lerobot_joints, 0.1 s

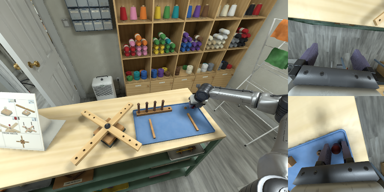R joints 85 101 -105 97 75 -58 -130, 335 -697 887, 20 -21 -96, -74 -68 0, 32. L joints 109 49 -101 92 -78 76 2, 596 270 1106, 21 -19 -96, -64 -77 1, 94. Torso joints 394. Base. Camera 217 -61 1470, 50 -54 -67, -73 -68 0
{"right_j1.pos": 84.9, "right_j2.pos": 100.9, "right_j3.pos": -105.5, "right_j4.pos": 96.8, "right_j5.pos": 74.8, "right_j6.pos": -57.7, "right_j7.pos": -130.3, "right_grip.pos": 34, "left_j1.pos": 108.5, "left_j2.pos": 49.0, "left_j3.pos": -101.4, "left_j4.pos": 91.8, "left_j5.pos": -77.8, "left_j6.pos": 75.9, "left_j7.pos": 1.9, "left_grip.pos": 100, "t1.pos": 394.1, "forward.pos": 0.0, "left.pos": 0.0, "turn_left.pos": 0.0}

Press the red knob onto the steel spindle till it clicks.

{"right_j1.pos": 84.8, "right_j2.pos": 100.8, "right_j3.pos": -105.5, "right_j4.pos": 96.7, "right_j5.pos": 74.9, "right_j6.pos": -57.6, "right_j7.pos": -130.3, "right_grip.pos": 0, "left_j1.pos": 108.5, "left_j2.pos": 49.0, "left_j3.pos": -101.4, "left_j4.pos": 91.8, "left_j5.pos": -77.8, "left_j6.pos": 75.9, "left_j7.pos": 1.9, "left_grip.pos": 100, "t1.pos": 394.1, "forward.pos": 0.0, "left.pos": 0.0, "turn_left.pos": 0.0}
